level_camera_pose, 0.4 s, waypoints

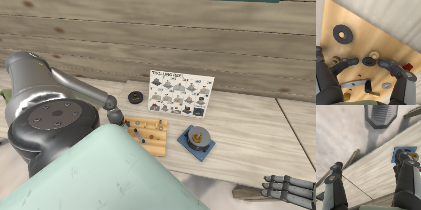R 374 425 -8, 0 100 0, -75 0 66, 126, tips 0 -75 145, 23 74 147, 0 74 147, -23 74 147. L -217 754 350, 0 100 1, -30 -1 95, 41, tips 0 30 129, 23 -102 129, 0 -29 131, -23 -103 129. Base. Head 41 51. Camera 1607, 0 78 63, 100 0 0
R593606248500600500425500566126t500500500i500500500m500500500r500500500 L446688337500600501470499595041t500500500i500500500m500500500r500500500 B500500500 E500500

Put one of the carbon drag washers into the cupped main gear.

L446689337500600501470499595030t500494500i500500501m500505500r500500501
